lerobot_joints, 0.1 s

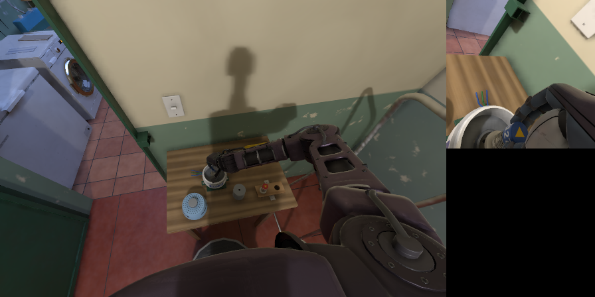R joints 62 34 -109 98 16 -43 76, 462 -52 143, 0 0 -100, 89 45 0, 19, tips 13 22 104, 20 53 105, 5 54 105, -9 36 47, -18 35 43. Torso joints 926. Base. Head -13 56. Camera 121 -18 796, 55 -12 -82, -22 -98 0
{"j1.pos": 61.7, "j2.pos": 34.4, "j3.pos": -109.3, "j4.pos": 98.0, "j5.pos": 15.9, "j6.pos": -43.3, "j7.pos": 76.4, "grip.pos": 23, "thumb_x.pos": 13.3, "thumb_y.pos": 22.1, "thumb_z.pos": 104.2, "index_x.pos": 19.5, "index_y.pos": 53.2, "index_z.pos": 105.3, "middle_x.pos": 5.3, "middle_y.pos": 53.6, "middle_z.pos": 105.0, "ring_x.pos": -8.8, "ring_y.pos": 35.6, "ring_z.pos": 46.8, "little_x.pos": -18.3, "little_y.pos": 34.8, "little_z.pos": 43.1, "t1.pos": 926.3, "forward.pos": 0.0, "left.pos": 0.0, "turn_left.pos": 0.0, "pan.pos": -12.8, "tilt.pos": 55.5}

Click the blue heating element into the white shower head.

{"j1.pos": 61.6, "j2.pos": 33.9, "j3.pos": -110.0, "j4.pos": 96.7, "j5.pos": 16.2, "j6.pos": -41.7, "j7.pos": 75.1, "grip.pos": 5, "thumb_x.pos": 14.3, "thumb_y.pos": 40.4, "thumb_z.pos": 98.2, "index_x.pos": 18.7, "index_y.pos": 44.8, "index_z.pos": 102.8, "middle_x.pos": 5.0, "middle_y.pos": 44.7, "middle_z.pos": 101.1, "ring_x.pos": -8.6, "ring_y.pos": 35.5, "ring_z.pos": 46.9, "little_x.pos": -17.9, "little_y.pos": 34.8, "little_z.pos": 43.2, "t1.pos": 926.3, "forward.pos": -0.1, "left.pos": -0.2, "turn_left.pos": 0.0, "pan.pos": -12.7, "tilt.pos": 55.4}
